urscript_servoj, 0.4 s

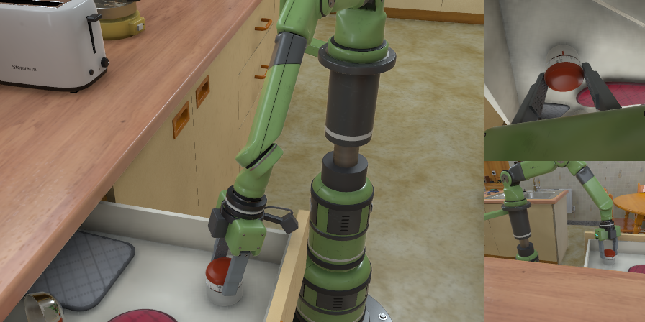R joints -19 72 69 -31 35 56, 541 140 40, 24 -12 -96, 45 89 0, 61. Camera 991 649 702, -59 -60 -54, -71 70 -1
servoj([-0.3326, 1.2621, 1.2005, -0.5392, 0.6031, 0.9696])
rq_move(106)

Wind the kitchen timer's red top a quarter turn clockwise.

servoj([-0.3330, 1.2576, 1.2021, -0.5401, 0.6094, 0.9668])
rq_move(81)
